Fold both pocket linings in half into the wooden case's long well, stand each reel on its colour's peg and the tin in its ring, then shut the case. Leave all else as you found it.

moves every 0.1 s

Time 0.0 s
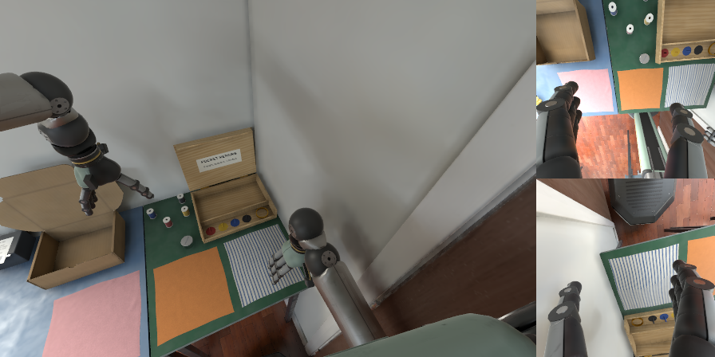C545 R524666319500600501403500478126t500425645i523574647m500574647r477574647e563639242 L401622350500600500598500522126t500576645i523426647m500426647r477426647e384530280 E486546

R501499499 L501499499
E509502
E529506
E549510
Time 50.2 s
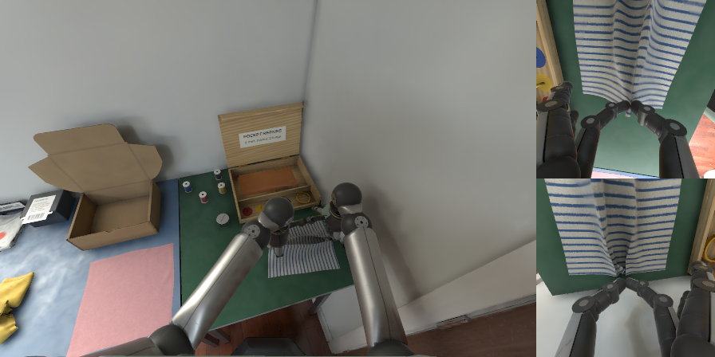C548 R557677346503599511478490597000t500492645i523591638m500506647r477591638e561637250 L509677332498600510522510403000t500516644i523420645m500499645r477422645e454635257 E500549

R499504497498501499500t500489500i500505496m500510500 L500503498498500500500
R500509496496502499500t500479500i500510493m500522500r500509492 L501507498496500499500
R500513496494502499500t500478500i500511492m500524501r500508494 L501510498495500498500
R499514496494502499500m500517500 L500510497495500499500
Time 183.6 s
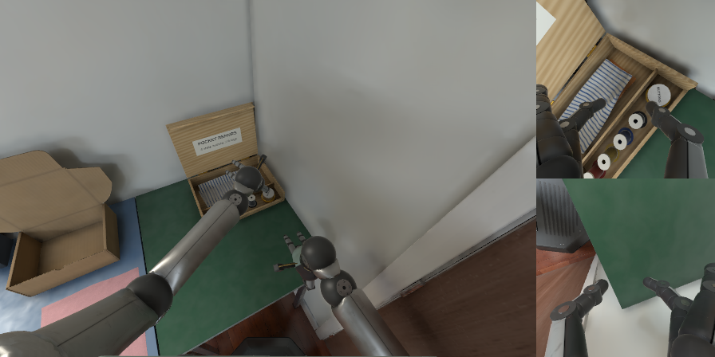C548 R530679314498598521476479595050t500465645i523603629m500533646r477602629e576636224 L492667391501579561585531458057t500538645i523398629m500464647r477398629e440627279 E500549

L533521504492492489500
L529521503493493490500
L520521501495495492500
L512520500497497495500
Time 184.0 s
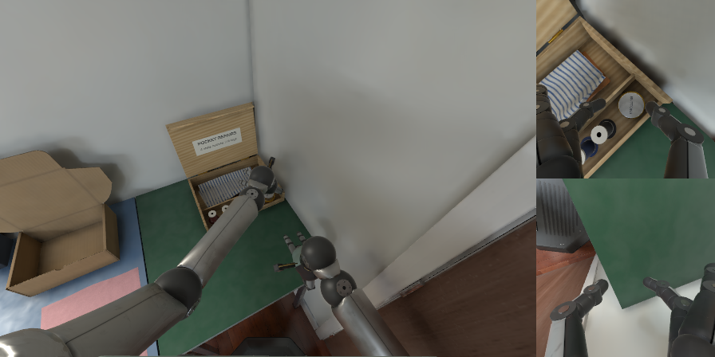C548 R530679314497598521476479595050t500465645i523603629m500533646r477602629e575636224 L503677392507585553592516463057t500538645i523398629m500464647r477398629e455625281 E500549

L505516499499498498500e505496504
L501510499
hold
hold
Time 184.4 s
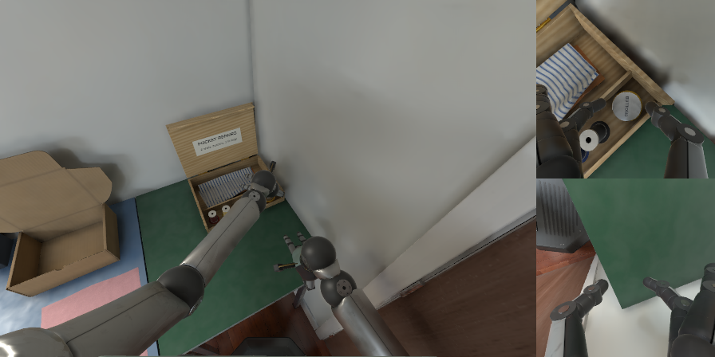C548 R530679314497598521476479595050t500465645i523603629m500533646r477602629e576636224 L504681392507585553592515464057t500538645i523398629m500464647r477398629e457624282 E500549

L499499499
hold
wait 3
L498498500
hold
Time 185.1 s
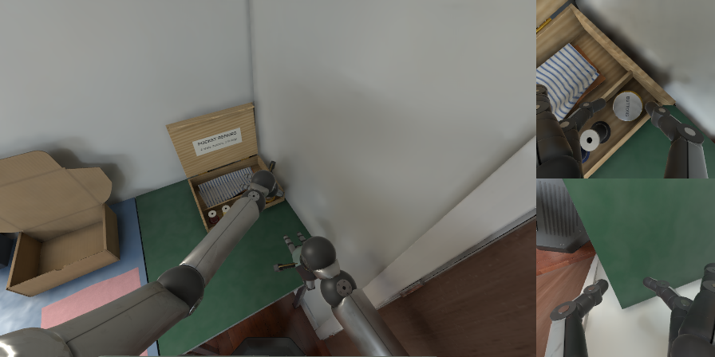C548 R530679314497598521476479595050t500465645i523603629m500533646r477602629e576636224 L504681392507585553592515464057t500538645i523398629m500464647r477398629e457624282 E500549

L499499499
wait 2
L499500499
L499502499
L500505499
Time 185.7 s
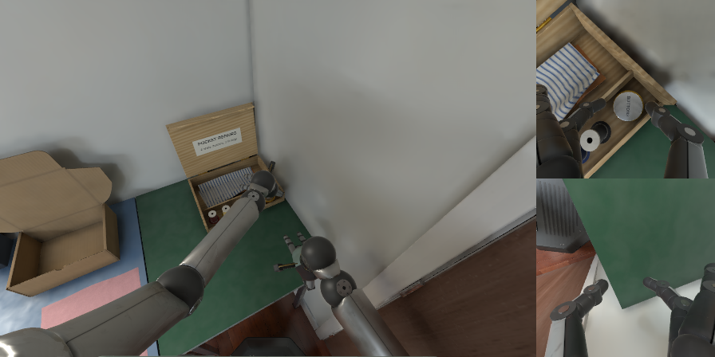C548 R530679314497598521476479595050t500465645i523603629m500533646r477602629e576636224 L504682392507585553592515464057t500538645i523398629m500464647r477398629e457624282 E500549

L500506498
L500506499
L500506499
L500506499
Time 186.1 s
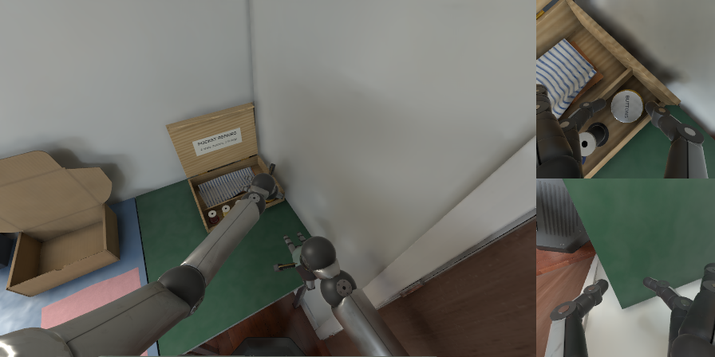C548 R530679314497598521476479595050t500465645i523603629m500533646r477602629e576636224 L504685392507585553592515464057t500538645i523398629m500464647r477398629e457624282 E500549

L499505499
L499504499
Lm500498500
L499501500
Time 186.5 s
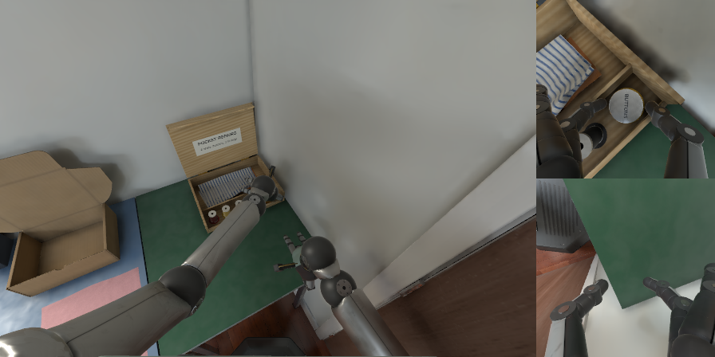C548 R530679314497598521476479595050t500465645i523603629m500533646r477602629e576636224 L504687392507585553592515464056t500538645i523398629m500465647r477398629e458624282 E500549

Lm500497500
hold
Lm500496500
Lt500498500m500500501
Lt500495500m500504500
hold
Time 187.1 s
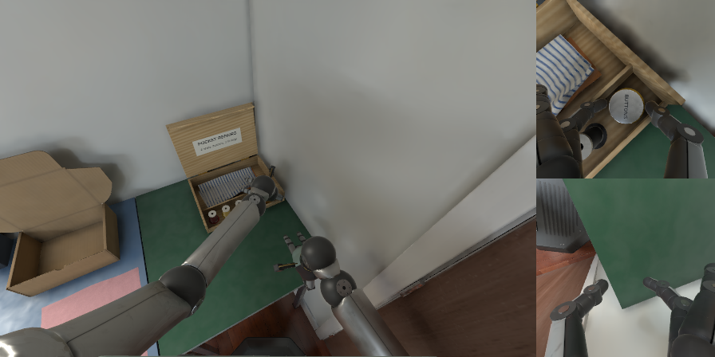C548 R530679314497598521476479595050t500465645i523603629m500533646r477602629e576636224 L504687392507585553592515465054t500537645i523398629m500466647r477398629e458624282 E500549

Lt500495500m500505500
Lt500495500
Lt500492499i500502501m500511498r500502502
Lt500483496i500506505m500525493r500505504
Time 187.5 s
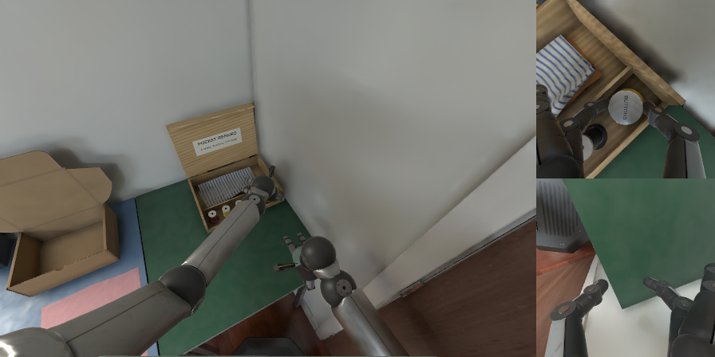C548 R530679314497598521476479595050t500465645i523603629m500533646r477602629e576636224 L504687392507585553592515464045t500532645i523398630m500470647r477398629e458624282 E500549

Lt500479493i500506505m500532488r500506505
Lt500483495i500506505m500525491r500506505
Lt500485497i500506505m500521494r500506505
Lt500489498i500507505m500516496r500507505
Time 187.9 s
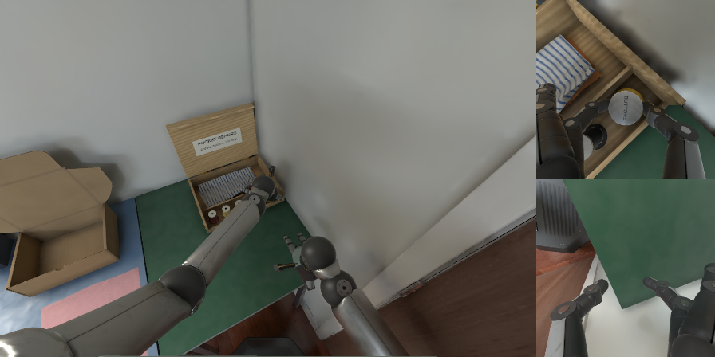C548 R530679314497598521476479595050t500465645i523603629m500533646r477602629e576636224 L504687392507585553592515464042t500531645i523405635m500472646r477405635e458624282 E500549

Lt500491498i500507504m500513497r500507504
Lt500493499i500507504m500511498r500507504
L500498499t500494499i500507504m500509498r500507504
Lt500495499i500506503m500507498
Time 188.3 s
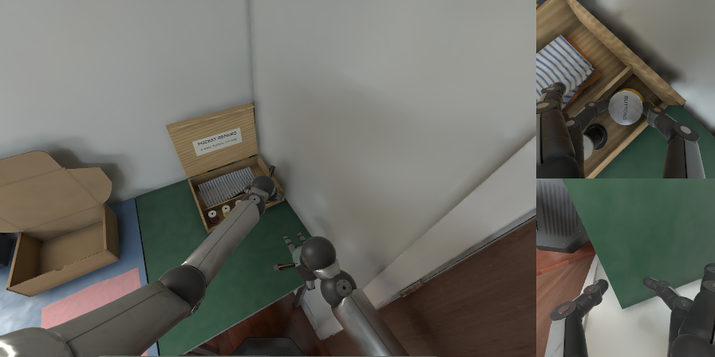C548 R530679314497598521476479595050t500465645i523603629m500533646r477602629e576636224 L504687392507585553592515464043t500532645i523413641m500471647r477411639e458624282 E500549

L500498498t500496499i500502501
L500497497i500498499m500506499r500502501
L500498496t500495499i500496498m500508498r500501501
L501499496t500492499i500499500m500511498r500503502
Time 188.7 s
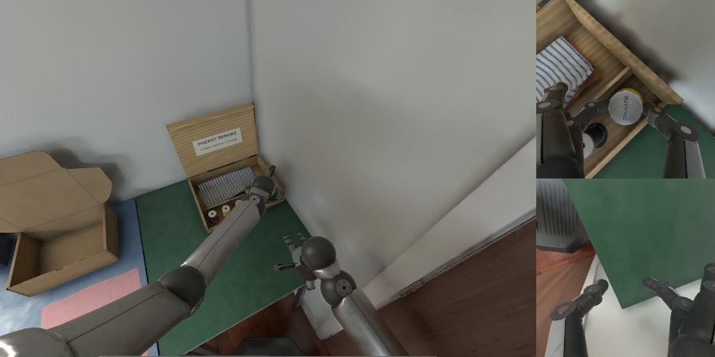C548 R530679314497598521476479595050t500465645i523603629m500533646r477602629e576636224 L504686392507585553592515464044t500532645i523414641m500471647r477412640e458624282 E500549

L500501497t500492498i500504502m500512497r500506503
L500503497i500506503r500507504
L500503497
L500503497t500494499i500504502m500510498
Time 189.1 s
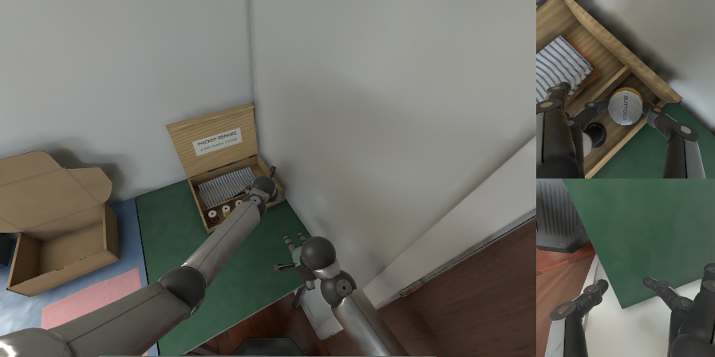C548 R530679314497598521476479595050t500465645i523603629m500533646r477602629e576636224 L504687391507584553592516464043t500531645i523419643m500471647r477411639e458624282 E500549

Li500502501r500507504
hold
Lr500507504
hold
Lt500495499m500507498r500505503
Lt500498500m500503500r500502501
L499501498t500501500m500499500r500501500
L499499498r500501500
